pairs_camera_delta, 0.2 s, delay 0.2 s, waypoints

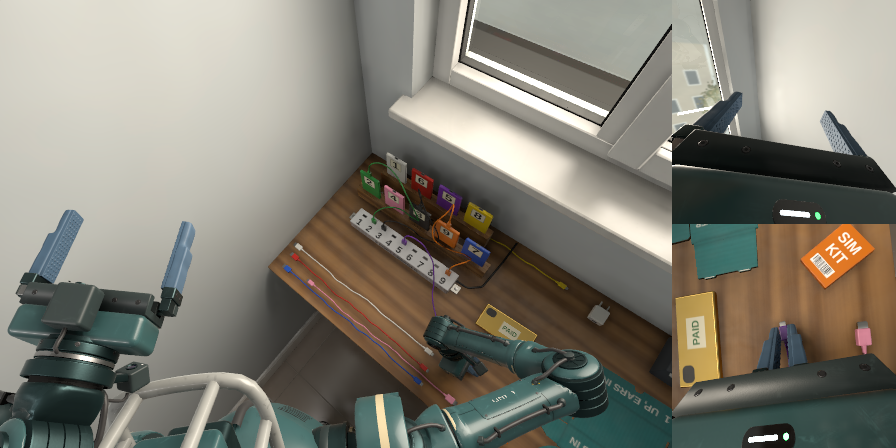R 361 374 1016, 59 60 55, -55 79 -27, 11. L -218 6 413, 8 -86 50, -99 -10 -2, 110. Base. Camera 1142, -15 -41 -90

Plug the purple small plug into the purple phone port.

R: position x=-10 y=-16 z=-23 rotation rx=+0.0 ry=-0.2 rz=-0.5 grip=-11 | L: position x=+0 y=+0 z=+0 rotation rx=+0.2 ry=+0.0 rz=-0.1 | base forward=+0 left=+0 turn_left=+0.0
